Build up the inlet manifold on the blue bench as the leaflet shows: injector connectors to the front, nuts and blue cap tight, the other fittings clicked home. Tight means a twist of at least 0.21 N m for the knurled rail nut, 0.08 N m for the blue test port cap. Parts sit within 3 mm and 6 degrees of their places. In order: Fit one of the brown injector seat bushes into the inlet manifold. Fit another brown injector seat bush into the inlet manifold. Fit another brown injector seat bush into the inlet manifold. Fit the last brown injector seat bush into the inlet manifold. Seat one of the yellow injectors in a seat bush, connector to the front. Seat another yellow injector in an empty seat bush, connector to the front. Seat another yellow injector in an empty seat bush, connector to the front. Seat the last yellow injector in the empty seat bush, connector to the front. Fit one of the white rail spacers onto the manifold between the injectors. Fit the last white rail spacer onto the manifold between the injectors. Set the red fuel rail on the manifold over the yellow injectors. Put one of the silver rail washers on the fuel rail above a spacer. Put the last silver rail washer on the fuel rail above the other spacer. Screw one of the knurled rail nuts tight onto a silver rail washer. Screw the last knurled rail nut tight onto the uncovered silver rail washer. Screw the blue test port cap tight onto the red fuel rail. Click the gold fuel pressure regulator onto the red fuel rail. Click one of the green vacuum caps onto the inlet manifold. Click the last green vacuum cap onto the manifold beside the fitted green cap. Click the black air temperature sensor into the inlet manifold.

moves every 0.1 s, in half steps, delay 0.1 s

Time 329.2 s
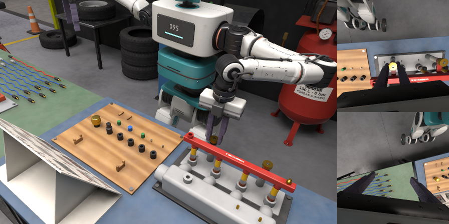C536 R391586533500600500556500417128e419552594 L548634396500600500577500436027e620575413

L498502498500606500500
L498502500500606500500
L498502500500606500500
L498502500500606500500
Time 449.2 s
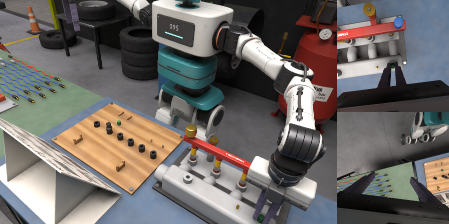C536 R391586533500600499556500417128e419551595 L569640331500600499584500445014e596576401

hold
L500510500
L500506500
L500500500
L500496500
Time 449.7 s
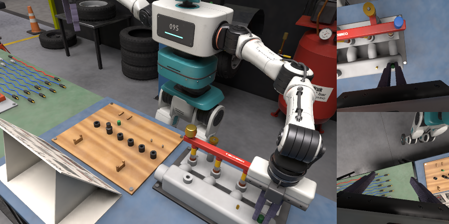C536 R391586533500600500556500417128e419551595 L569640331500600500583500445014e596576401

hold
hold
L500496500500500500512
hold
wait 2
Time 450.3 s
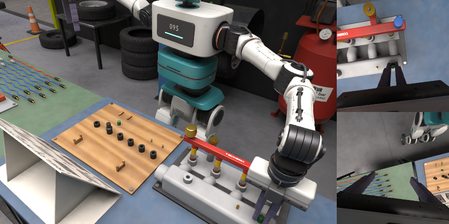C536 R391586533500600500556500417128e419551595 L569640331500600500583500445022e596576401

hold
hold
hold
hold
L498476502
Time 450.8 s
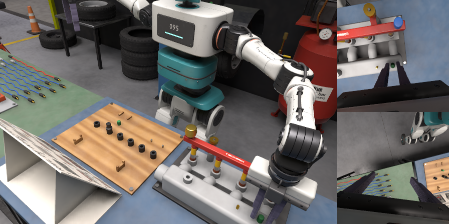C536 R391586533500600500556500417128e419551595 L569639331500600500583500445026e596576401

L493458507
L471464530
L447482553500498500503
L434498568e528498509
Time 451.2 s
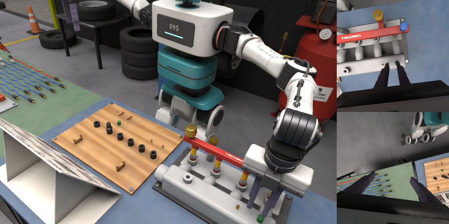C536 R391586533500600500556500417128e419551595 L561632339500600499584499445026e600575402

L427506573e522500508
L425506576e509504504
L425506576e500504500
L423506576e493500495
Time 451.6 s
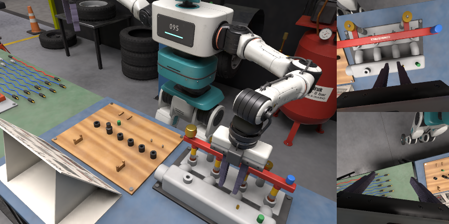C536 R391586533500600500556500417128e419551595 L547633353501600499584499445029e602575403

L425508576
L425508576
L425506576
L425506576
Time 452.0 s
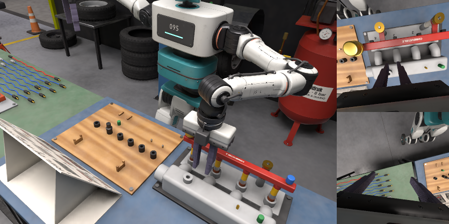C536 R391586533500600500556500417128e419551595 L528635371500600499584499446029e598576401

L425506576
L425506576e453500487
L425506576e447498488
L425506574e443498489
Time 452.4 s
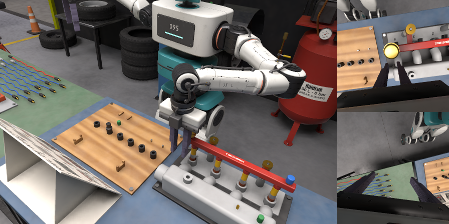C536 R391586533500600500556500417128e419551595 L512636388501600500584499446029e587576398

L427506573
L427506573
L425506576
L425506574
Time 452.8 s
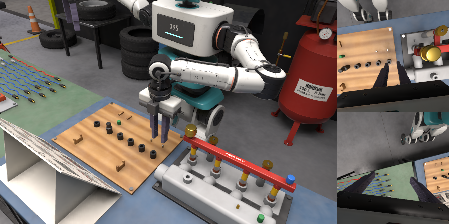C536 R391586533500600500556500417128e419551595 L495638405501600500584499446029e571577397

L425506574
L425506576
L427506575e419496516
L427506573
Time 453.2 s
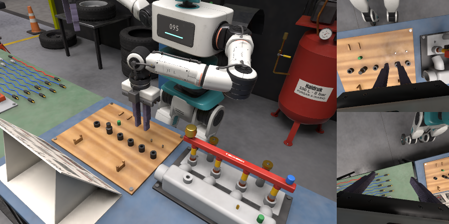C536 R391586533500600500556500417128e419551595 L479639421501600500584499446029e552577399

L425504574
L425504574
L427508573
L433522566
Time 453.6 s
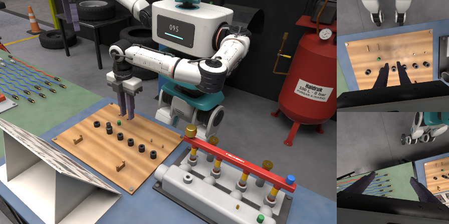C536 R391586533500600500556500417128e419551594 L464640435501600500584499446029e533578407

L446536555
L466542533
L486540513
L496526503
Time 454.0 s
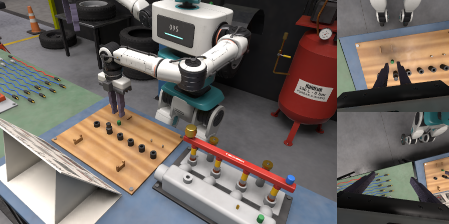C536 R390586533500600500556500417128e419552594 L456648443501600500584499446029e524583413

hold
hold
hold
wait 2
L500512500
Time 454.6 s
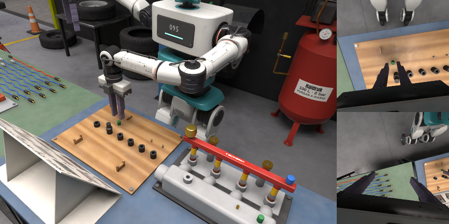C536 R391586533500600500556500417128e419552594 L456650443500600500584500446029e525583413

L500524498e504504499
L500530498
L500532500
L500528500
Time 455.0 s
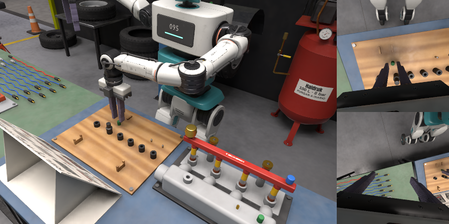C536 R391586533500600500556500417128e419551595 L456655443500600500584500446029e525585414

L500520498
L500512500
hold
hold
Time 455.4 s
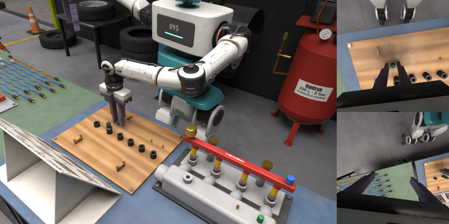C536 R391586533500600500556500417128e419551595 L456659443500600500584500446029e525587414

L500498500500502500471
hold
L500500500500500500500
hold
hold
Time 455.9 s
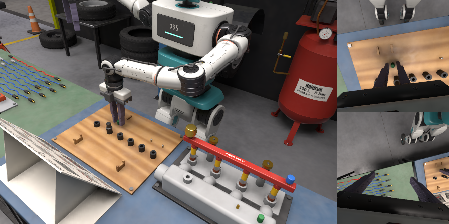C536 R391586533500600500556500417128e419551595 L456658443500600500584500445013e525587414

hold
hold
hold
L502476498
L507450493
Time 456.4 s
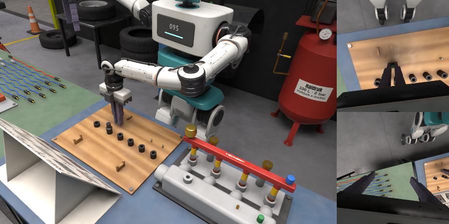C536 R391586533500600500556500417128e419551595 L456656443500600500584500445011e525586414

L524436475
L546436454
L563454437
L571474425e579482456
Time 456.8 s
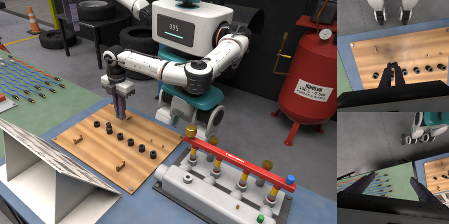C536 R391586533500600500556500417128e419551595 L465644434499600500583500445011e535580406

L576484420e584486461
L576484420e589488466
L577486422
L577486422
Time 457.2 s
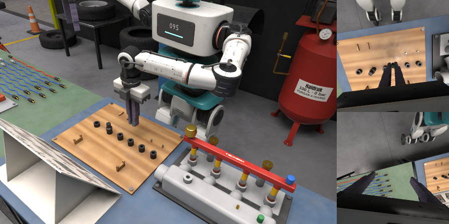C536 R391586533500600500556500417128e419551595 L482640416500600500584500445011e555578399

L575486422
L577486422
L576486420
L576486420e578488501
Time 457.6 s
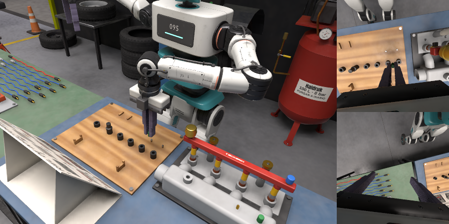C536 R391586533500600500556500417128e419551595 L499637399500600500583500445011e574577397

L576486420
L574484420
L575484422
L577484422
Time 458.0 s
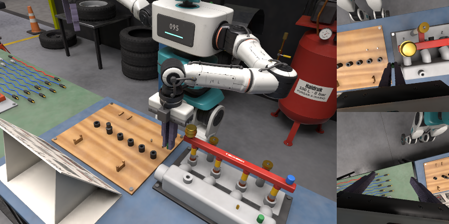C536 R391586533500600500556500417128e419551595 L513634384500600501583501445011e588575398

L576486420
L576486420
Re500500500 L576486420e531488510
L574484420
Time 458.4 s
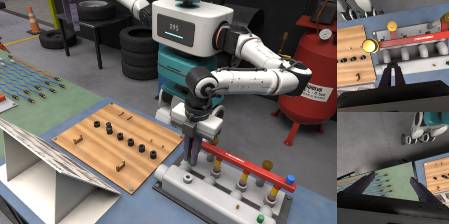C536 R391586533500600500556500417128e419551595 L530631366500600501583501445011e597574401

L574484420
L577486422
L575486424
L568488430
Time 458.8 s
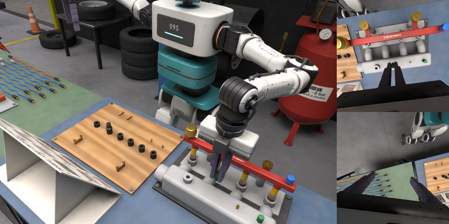C536 R391586533500600500556500417128e419551595 L547628349500600501584501445011e599573402

L549502446
L528514466
L513514485
hold
